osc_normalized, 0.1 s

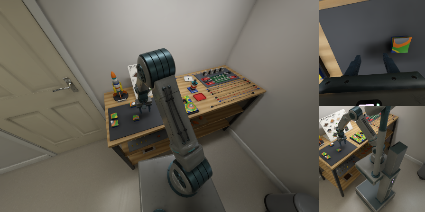R 527 144 65, 0 -1 -100, -9 100 -1, 55. Base. Camera 0 135 715, 64 -13 -75, -19 -98 0

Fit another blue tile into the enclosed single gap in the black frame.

[-0.025, 0.119, -0.013, -0.004, -0.003, -0.010, -0.01, 0.000, 0.000, 0.000]
